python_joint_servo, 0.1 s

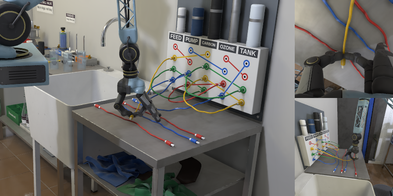R joints -10 44 -1 130 29 1 12, 547 69 873, 9 0 -100, 84 -53 8, 0, tips 0 -13 158, 30 105 172, 0 10 160, -30 110 168. Torso joints 632. Base. Camera -33 -1335 1436, 40 87 -30, 91 -40 5
arm.servo_j([-0.168, 0.764, -0.024, 2.275, 0.508, 0.014, 0.207])
arm.gripper.move(0.000)
arm.move_thumb(0.000, -0.013, 0.158)
arm.move_index(0.030, 0.105, 0.172)
arm.move_middle(0.000, 0.010, 0.160)
arm.move_ring(-0.030, 0.110, 0.168)
torso.move(0.632)
base.move(0.000, 0.000, 0.000)

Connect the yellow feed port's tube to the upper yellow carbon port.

arm.servo_j([-0.197, 0.722, -0.055, 2.285, 0.509, 0.051, 0.213])
arm.move_thumb(0.000, 0.005, 0.145)
arm.move_index(0.030, 0.109, 0.169)
arm.move_middle(0.000, -0.019, 0.138)
arm.move_ring(-0.030, 0.102, 0.173)
